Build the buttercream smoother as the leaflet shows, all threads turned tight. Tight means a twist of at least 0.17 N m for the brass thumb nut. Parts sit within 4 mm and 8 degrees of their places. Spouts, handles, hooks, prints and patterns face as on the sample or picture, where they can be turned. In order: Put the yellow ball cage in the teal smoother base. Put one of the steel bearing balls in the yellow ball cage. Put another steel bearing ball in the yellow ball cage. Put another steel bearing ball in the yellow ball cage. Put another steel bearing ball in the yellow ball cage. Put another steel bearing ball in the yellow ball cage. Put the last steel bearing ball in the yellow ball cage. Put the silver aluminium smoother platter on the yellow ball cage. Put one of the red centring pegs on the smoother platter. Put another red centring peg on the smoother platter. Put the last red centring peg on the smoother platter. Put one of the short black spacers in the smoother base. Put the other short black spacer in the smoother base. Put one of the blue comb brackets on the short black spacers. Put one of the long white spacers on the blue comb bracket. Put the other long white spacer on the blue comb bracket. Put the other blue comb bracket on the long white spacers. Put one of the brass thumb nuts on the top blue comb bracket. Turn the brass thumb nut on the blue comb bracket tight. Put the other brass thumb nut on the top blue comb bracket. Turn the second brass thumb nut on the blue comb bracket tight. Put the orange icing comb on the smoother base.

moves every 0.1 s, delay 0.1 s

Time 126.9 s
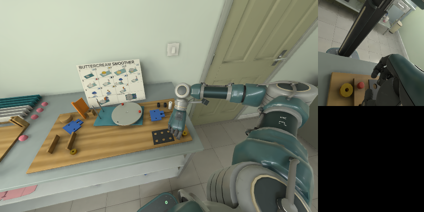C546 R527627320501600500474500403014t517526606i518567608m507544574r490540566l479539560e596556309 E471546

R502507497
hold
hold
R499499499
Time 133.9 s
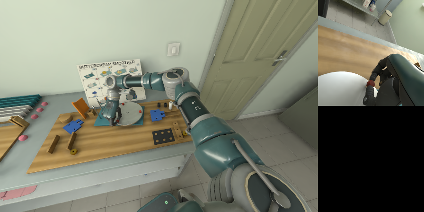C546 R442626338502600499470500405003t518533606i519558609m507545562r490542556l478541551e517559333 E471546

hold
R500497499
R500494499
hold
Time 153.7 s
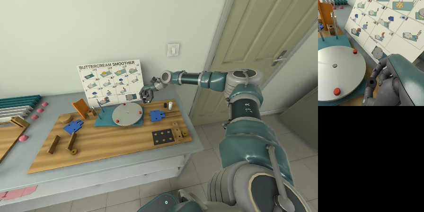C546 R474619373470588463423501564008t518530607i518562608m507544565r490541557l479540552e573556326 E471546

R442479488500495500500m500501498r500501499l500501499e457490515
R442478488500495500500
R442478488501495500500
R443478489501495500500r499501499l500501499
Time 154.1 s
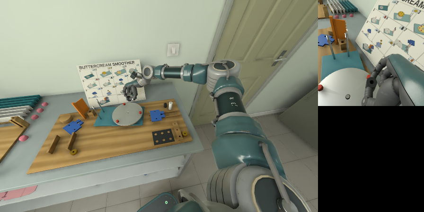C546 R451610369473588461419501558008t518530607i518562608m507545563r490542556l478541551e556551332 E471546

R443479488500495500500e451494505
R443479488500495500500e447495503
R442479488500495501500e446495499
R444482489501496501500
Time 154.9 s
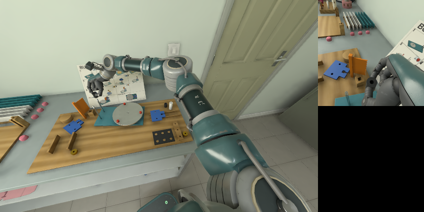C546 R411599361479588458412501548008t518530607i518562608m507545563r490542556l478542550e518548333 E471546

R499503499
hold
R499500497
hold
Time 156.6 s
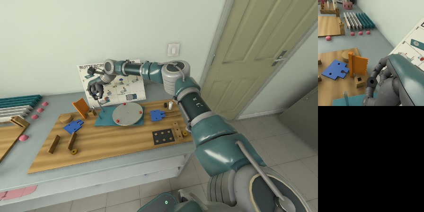C546 R410602362476588460412498547008t517531606i518562608m507545563r490543556l478542550e516552333 E471546

hold
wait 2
R500500498
R500500498500500501500
hold
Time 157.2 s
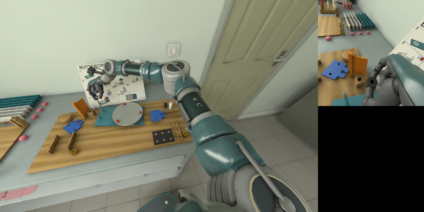C546 R410602361476588460412498547008t517531606i518562608m507545563r490543556l478542550e516552333 E471546

hold
R499500498
R499500497
hold
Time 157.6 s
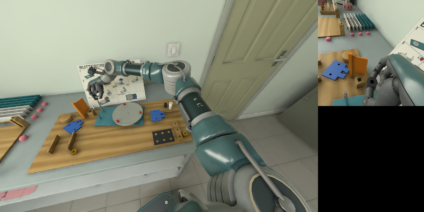C546 R410602362476588460412497547008t517531606i518562608m507545563r490543556l478542550e517552333 E471546

R500500497
R501500498
R502500498
R502500499
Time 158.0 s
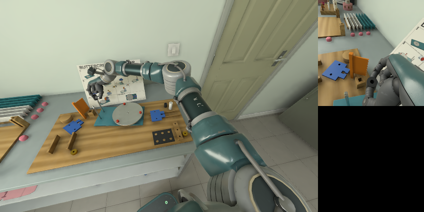C546 R410602361476588459412497547008t517531606i518562608m507545563r490543556l478542550e517552333 E471546

R501500500
R499499500
R498499500
R497499499
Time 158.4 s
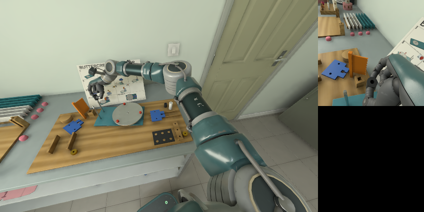C546 R410603361476588459412497547008t517531606i518562608m507545563r490543556l478542550e517553333 E471546

R497500498
hold
R499500497
hold
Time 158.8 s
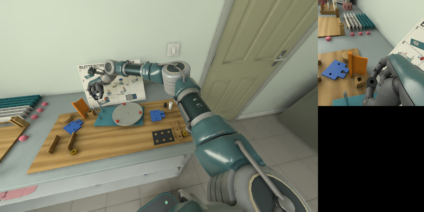C546 R410603362476588459412497547008t517531606i518562608m507545563r490543556l478542550e516553333 E471546

R500500498
hold
Rt500505497
hold
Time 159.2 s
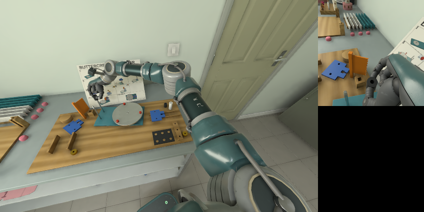C546 R410603361476588459412497547008t517531606i518562608m507545563r490543556l478542550e517553333 E471546

hold
hold
R499502498
R499504498
R499505498
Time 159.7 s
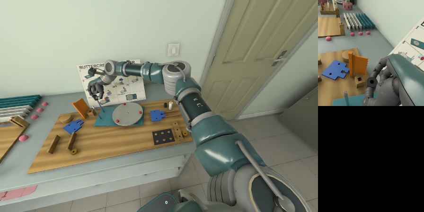C546 R410603361476588459412497547008t517531607i518562608m507545563r490543556l478542550e517553333 E471546

R500505498
R500505498499500501500
R499505498
R499505498
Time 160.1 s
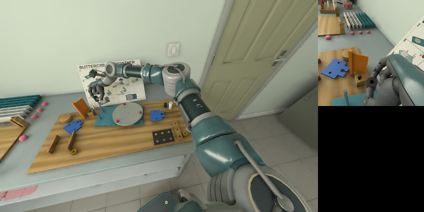C546 R410605361475588459412497547008t517530607i518562608m507545563r490543556l478542550e517555333 E471546

R499506498
R499506498500500500500
R500499498
hold
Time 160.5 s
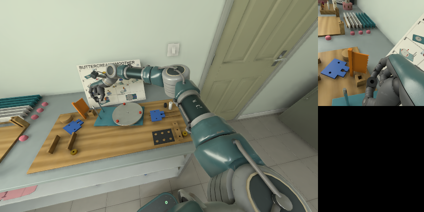C546 R410607362474587459412496547008t518530606i518562608m507545563r490543556l478542550e516556333 E471546

R499499498
hold
hold
hold
hold
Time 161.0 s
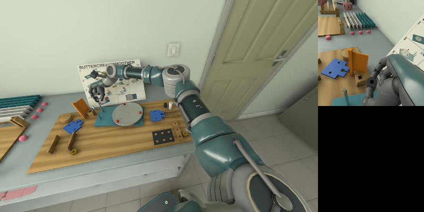C546 R410606361475587458412497547008t518530607i518562608m507545563r490543556l478542550e517556333 E471546

hold
R500500498
R500500499
R501500499
hold
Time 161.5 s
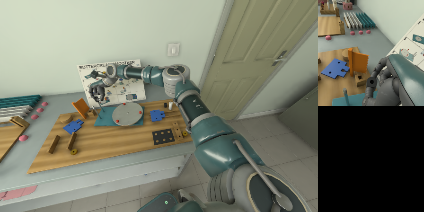C546 R410607361475587458412497547008t518530607i518562608m507545563r490543556l478542550e517556333 E471546

R501500498
R501499498
R501499499
R500499499
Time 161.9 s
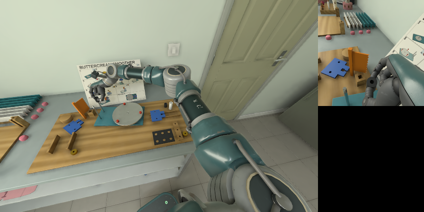C546 R411607361475587458412497547008t517530607i518562608m507545563r490543556l478542550e518556333 E471546

R499500498
R499500497
hold
hold
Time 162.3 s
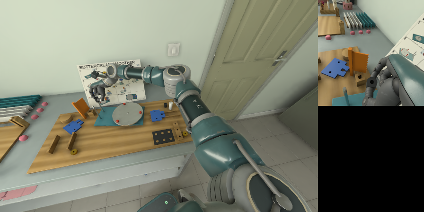C546 R410607361475587458412497547008t517530607i518562608m507545563r490543556l478542550e517556333 E471546

hold
R499500499
R499502499
R500503498
R500504498t500506497i501491496
R500504498
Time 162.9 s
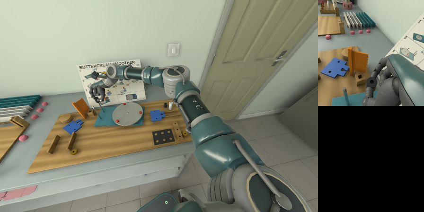C546 R410608361475587458412497547008t517530607i518562608m507545563r490543556l478542550e517557333 E471546

R500504498
R500503498
hold
hold
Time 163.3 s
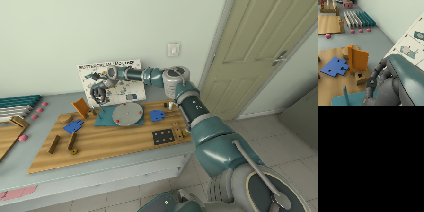C546 R410609361475587458412497547008t517530607i518562608m507545563r490543556l478542550e517558333 E471546

hold
R500505498
R500512498
R499520498
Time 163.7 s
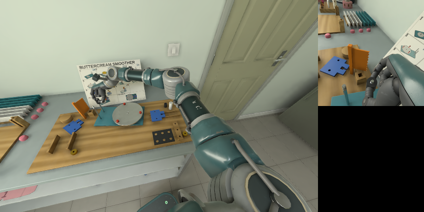C546 R410611361475587458412497547008t517530607i518562608m507545563r490543556l478542550e517558333 E471546

R499523498
R500526498
R500526498
R500526498e493516497
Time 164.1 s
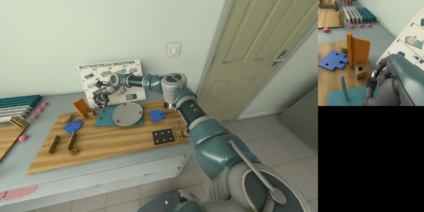C546 R410622361475587458412497547008t517530607i518562608m507545563r490543556l478542550e516566332 E471546

R500525498e492515497
R500521498
R500517498
R500509498
